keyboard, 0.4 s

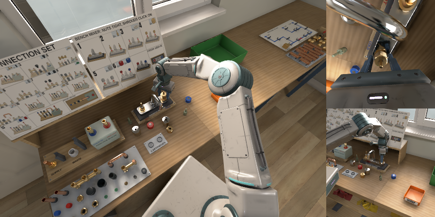R 4 714 542, -1 100 0, -89 -1 46, 45. Base. Head 41 58. Camera 798, 0 85 53, 100 0 0

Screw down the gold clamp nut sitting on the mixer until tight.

> x45
